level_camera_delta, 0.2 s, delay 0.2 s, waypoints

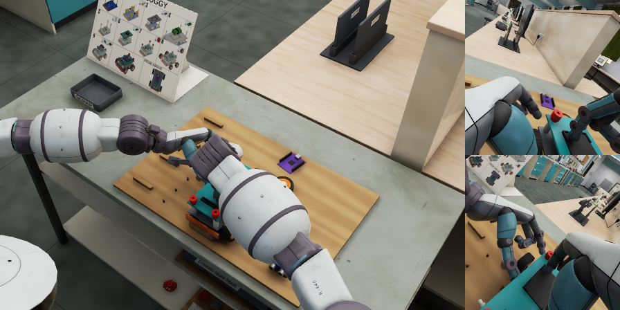R -23 1018 871, 1 100 3, 31 -3 95, 47, tips 21 12 153, 20 105 154, 9 54 91. L -35 1052 958, 69 51 -51, -59 0 -80, 68, tips 28 8 151, 21 -106 154, 8 -54 93. Base. Camera 1905, 0 72 69, 100 0 0

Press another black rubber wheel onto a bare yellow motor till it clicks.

R500515501496499501498t501501501i501498501m500500500 L502498501498500502482t496481501i500500500m500500499 B500500500
